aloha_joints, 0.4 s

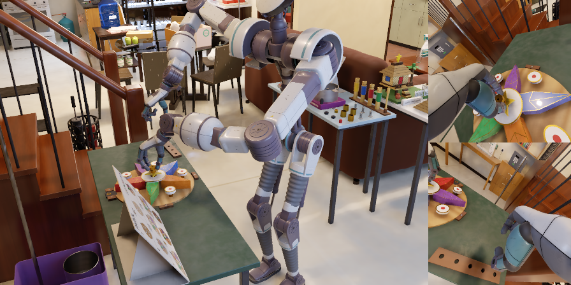R joints 46 110 -75 133 24 -36 88, 380 -541 965, 0 1 -100, 95 -32 0, 23, tips 24 28 133, 25 89 135, 8 55 93. L joints 77 16 -89 97 45 -57 35, 601 -226 904, 1 2 -100, -60 80 1, 19, tips 22 -40 153, 30 -80 155, 5 -79 155. Torso joints 547. Camera 1435 1262 1819, -56 -70 -43, -77 64 -3
[1.342, 0.271, -1.550, 1.688, 0.780, -0.987, 0.611, 0.16, 0.022, -0.040, 0.153, 0.030, -0.080, 0.155, 0.005, -0.079, 0.155, 0.803, 1.915, -1.303, 2.325, 0.414, -0.633, 1.541, 0.20, 0.024, 0.028, 0.133, 0.025, 0.089, 0.135, 0.008, 0.055, 0.093, 0.547]

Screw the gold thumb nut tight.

[1.442, 0.268, -1.628, 1.546, 1.371, -0.793, -0.196, 0.04, 0.023, -0.052, 0.150, 0.029, -0.072, 0.152, 0.006, -0.074, 0.153, 0.802, 1.915, -1.302, 2.326, 0.415, -0.634, 1.540, 0.19, 0.024, 0.028, 0.133, 0.024, 0.089, 0.135, 0.008, 0.055, 0.092, 0.547]
